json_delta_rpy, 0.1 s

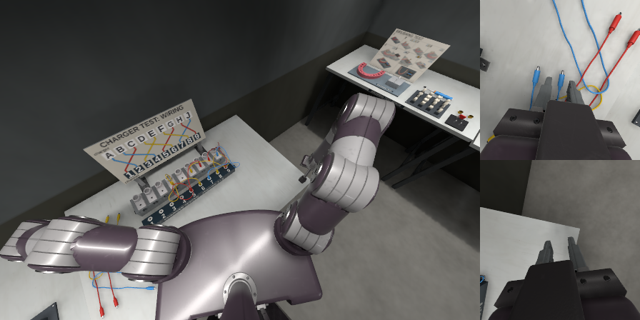R 365 -421 183, 37 -28 -89, -61 -80 0, 32. L 114 576 39, -25 -28 -93, -74 67 -1, 32. Base. Camera 9 -10 907, 52 -8 -85, -15 -99 0

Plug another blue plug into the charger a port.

{"left": {"position": {"x": -0.8, "y": 0.5, "z": -6.6}}}
